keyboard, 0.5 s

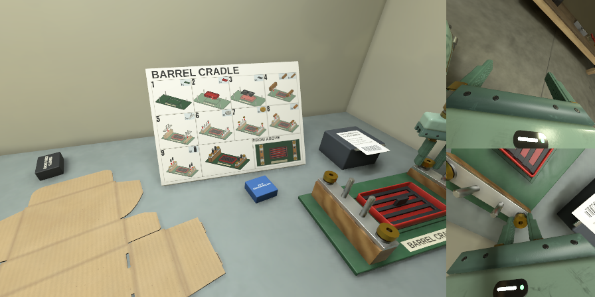R 527 323 411, 0 100 0, -90 0 44, 25. L -285 853 -419, 29 51 -81, -82 -31 -48, 110. Base. Head -14 34. Camera 1237, 0 56 83, 100 0 0

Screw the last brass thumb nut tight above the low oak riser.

R> q41 z12
